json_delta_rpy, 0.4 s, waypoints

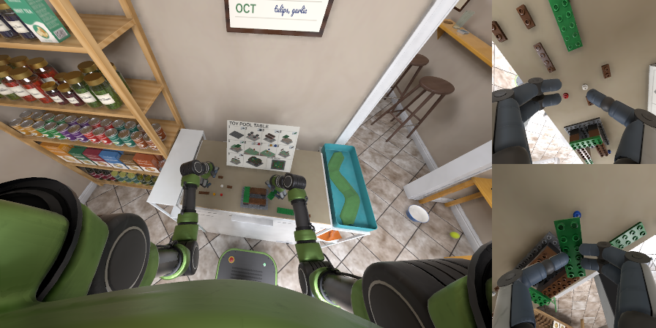R 483 -104 83, 1 -1 -100, -59 -81 1, 14, tips 0 -16 129, 12 15 131, -12 16 131. L 504 262 98, -1 -1 -100, 90 -44 0, 33, tips 0 26 129, 12 -24 131, -12 -24 131. Base. Camera 102 9 947, 54 7 -84, 13 -99 0

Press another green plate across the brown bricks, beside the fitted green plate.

{"right": {"position": {"x": -18.3, "y": 103.5, "z": -5.0}, "rotation": {"roll": 0.9, "pitch": 0.2, "yaw": 31.3}, "grip": 0.00, "thumb": {"thumb_x": 0.0, "thumb_y": 10.4, "thumb_z": -6.4}, "index": {"index_x": 0.0, "index_y": -8.1, "index_z": -4.0}, "middle": {"middle_x": 0.0, "middle_y": -8.1, "middle_z": -4.0}}, "left": {"position": {"x": 19.1, "y": 87.1, "z": -44.0}, "rotation": {"roll": 0.6, "pitch": -0.1, "yaw": 25.0}, "thumb": {"thumb_x": 0.0, "thumb_y": 0.1, "thumb_z": -0.1}, "index": {"index_x": 0.0, "index_y": -0.5, "index_z": -0.1}, "middle": {"middle_x": 0.0, "middle_y": -0.1, "middle_z": -0.1}}, "base": {"forward": -0.6, "left": -0.3, "turn_left": 0.0}}
